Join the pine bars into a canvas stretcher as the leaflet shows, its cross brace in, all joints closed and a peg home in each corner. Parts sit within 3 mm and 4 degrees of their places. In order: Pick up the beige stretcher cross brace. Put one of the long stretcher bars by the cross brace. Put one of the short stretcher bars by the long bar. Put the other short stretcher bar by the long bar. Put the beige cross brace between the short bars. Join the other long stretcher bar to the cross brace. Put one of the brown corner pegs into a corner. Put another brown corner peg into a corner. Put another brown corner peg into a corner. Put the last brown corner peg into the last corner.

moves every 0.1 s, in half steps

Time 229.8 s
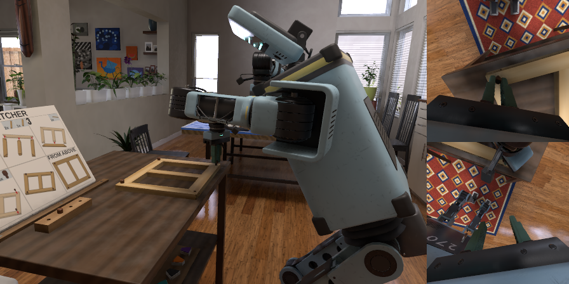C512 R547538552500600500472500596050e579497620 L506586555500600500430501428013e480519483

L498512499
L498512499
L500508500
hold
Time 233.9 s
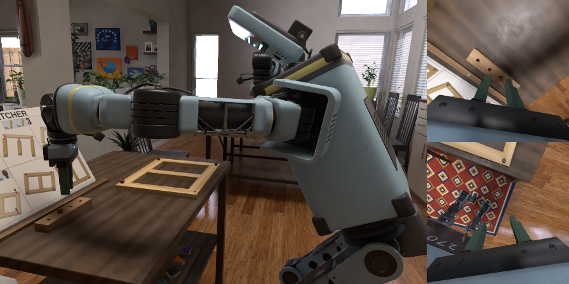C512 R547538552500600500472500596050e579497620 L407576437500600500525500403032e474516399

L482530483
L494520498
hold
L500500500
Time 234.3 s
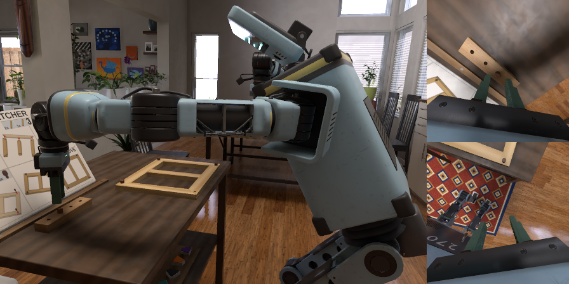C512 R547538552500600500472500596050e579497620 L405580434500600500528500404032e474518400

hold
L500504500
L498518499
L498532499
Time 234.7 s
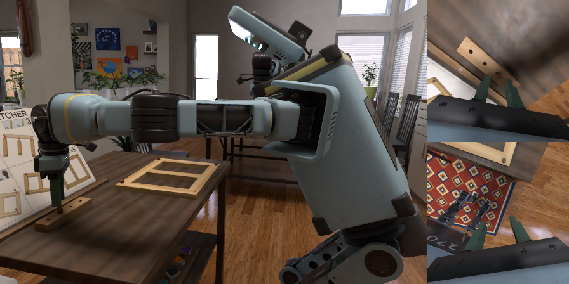C512 R547538552500600500472500596050e579497620 L404582434500600500528500404032e474519400

L498534499
L498530499
L500518500
hold
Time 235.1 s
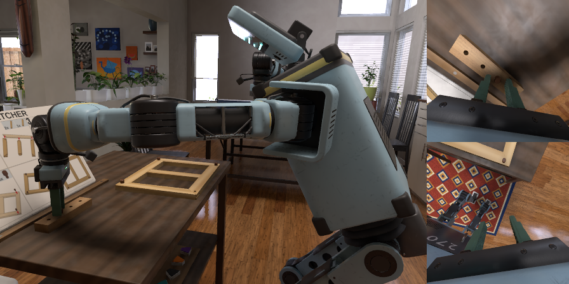C512 R547538552500600500472500596050e579497620 L404588434500600500528500404032e473521401

hold
L500500500501498498468
hold
L499500502500500500500
hold
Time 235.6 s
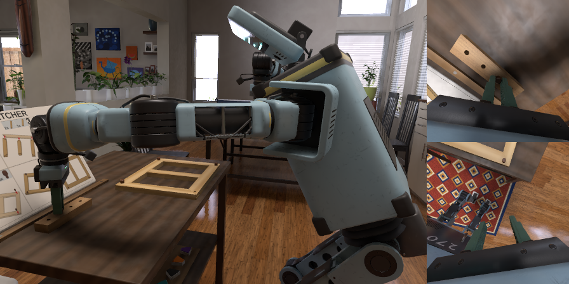C512 R547538552500600500472500596050e579497620 L404588434500600500528500404013e473522401

hold
hold
L501482498
L504462501500502500500
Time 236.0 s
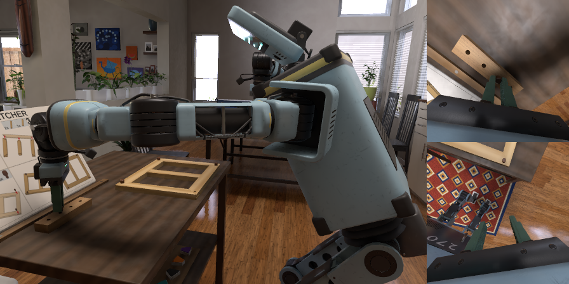C512 R547538552500600500472500596050e579497620 L404585434500600500528500404013e473521401

L522446512500508500500
L543444524498516499500e513472475
L571462538498524499500e523478461
L594488550500532500500e524492457
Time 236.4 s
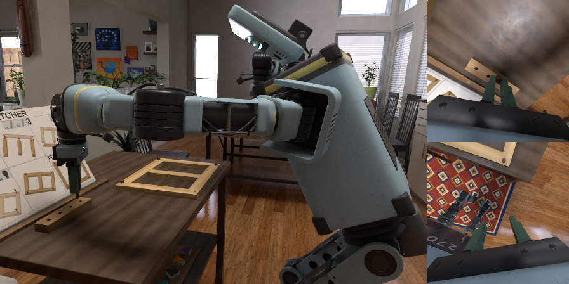C512 R547538552500600500472500596050e579497620 L413575439499600499517499401013e476516395

L605502557501538498500e522500463
L606502560501538498500e515498475
L606502560501538498500
L607502558501538498500
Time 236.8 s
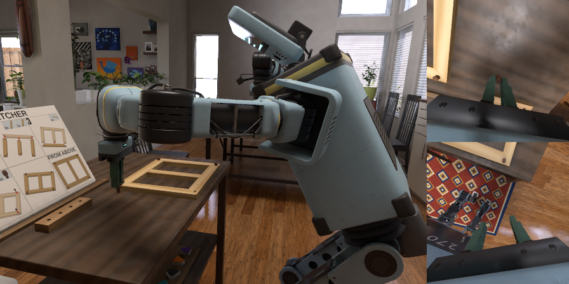C512 R547538552500600500472500596050e579497620 L440576454499600500484500401013e480516389

L605500557501538498500
L606500560499538498500
L606502560499538498500
L606504560501538498500e482490530
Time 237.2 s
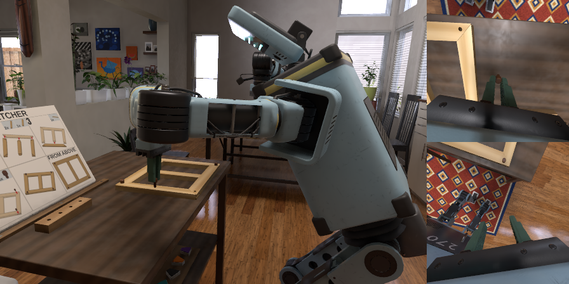C512 R547538552500600500472500596050e579497620 L463576467500600499457499410013e479516391

L606502560501538498500e477486541
L604502559501536498500e473490555
L593510554501532498500e472496559
L575518543501528498500
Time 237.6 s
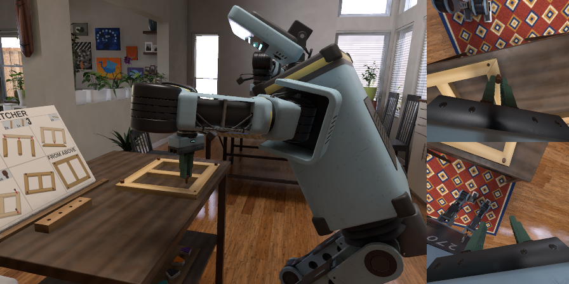C512 R547538552500600500472500596050e579497620 L485577478500600499435499424013e473514402

L547530525501518498500
L518532511
L504522501
hold
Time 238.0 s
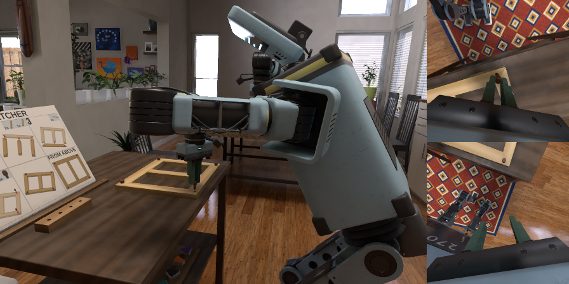C512 R547538552500600500472500596050e579497620 L489582480501600500431500428013e471516407

hold
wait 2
L499500502
L499502504
L500506506
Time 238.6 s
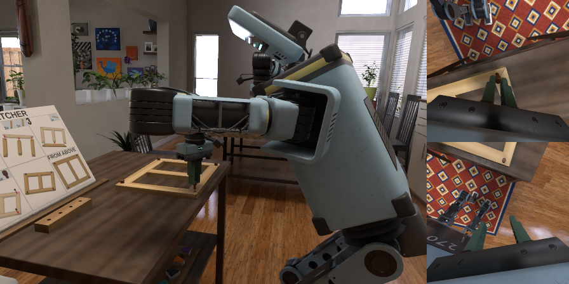C512 R547538552500600500472500596050e579497620 L489582481501600500431500428013e471516407

L500508506
L499510502
L500512500
L500512500
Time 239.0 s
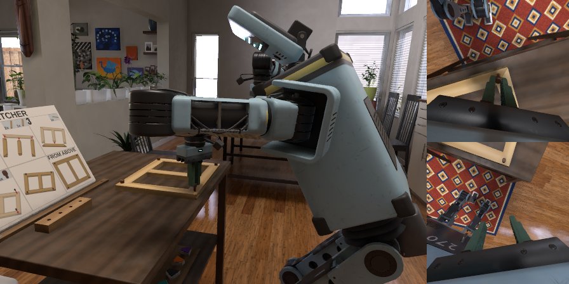C512 R547538552500600500472500596050e579497620 L489584482501600500431500428013e471518408

L500510500
L498514499
L498512499
L500510500
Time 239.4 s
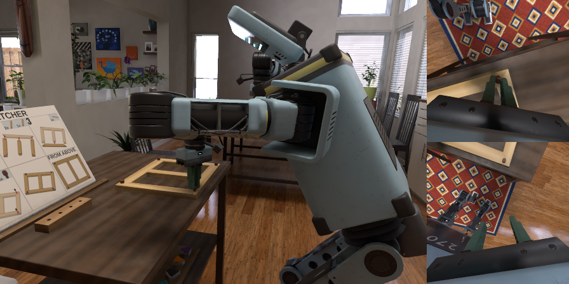C512 R547538552500600500472500596050e579497620 L489587482501600500431500428013e470519408

L500510500
L500510500
hold
L500500500
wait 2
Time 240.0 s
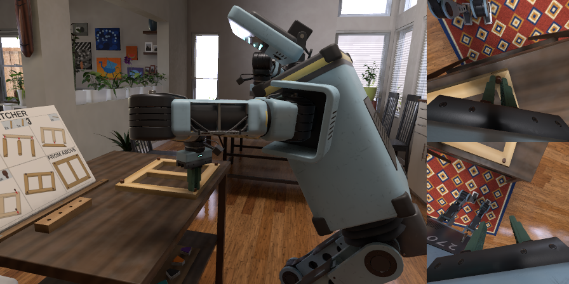C512 R547538552500600500472500596050e579497620 L489588482501600500431500428013e470520408

hold
hold
hold
hold
L499498502500500500513
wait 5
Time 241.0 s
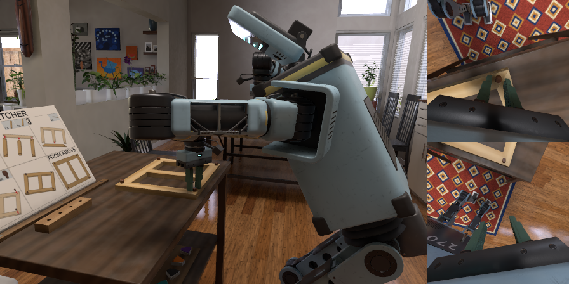C512 R547538552500600500472500596050e579497620 L489588482501600500431500428026e470519408

L501484498
L502466499
L504448501
L509436505
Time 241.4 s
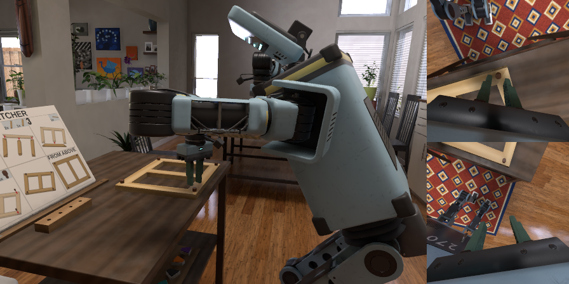C512 R547538552500600500472500596050e579497620 L489581482500600500431500428026e471516408

L522428512
L535428518499500502500e497456528
L540434521e495454534
L538440521500500500500e498458532
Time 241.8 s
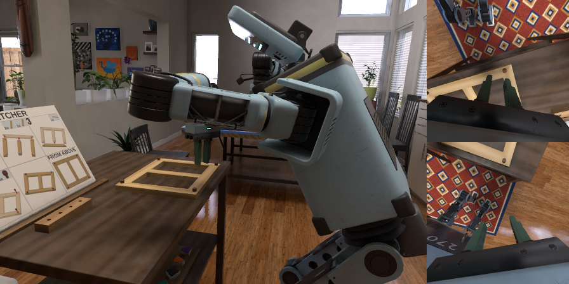C512 R547538552500600500472500596050e579497620 L496565485499600500431499428026e470507413

L529456516
L520472510
L511484505
hold
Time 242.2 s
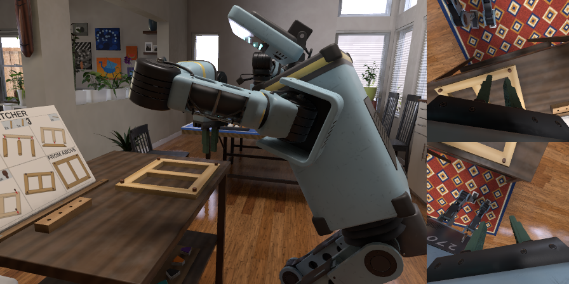C512 R547538552500600500472500596050e579497620 L500558488500600500431499428026e470503417

hold
hold
hold
hold
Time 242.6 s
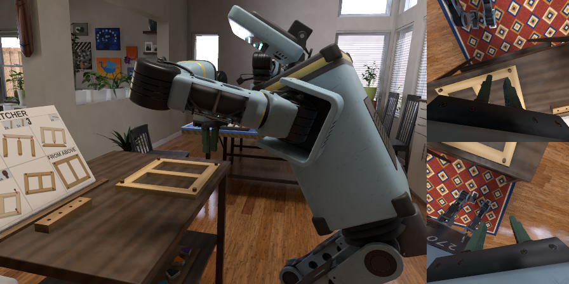C512 R547538552500600500472500596050e579497620 L500558488500600500431500428026e470503417

hold
hold
hold
hold
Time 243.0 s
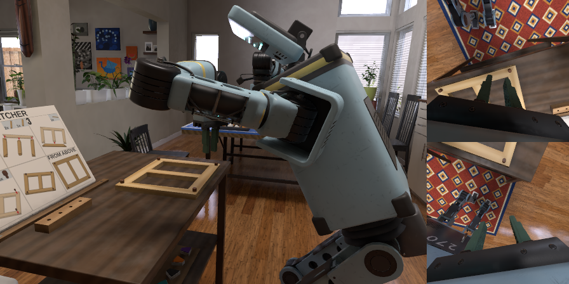C512 R547538552500600500472500596050e579497620 L500558488500600500431500428026e470503417

done
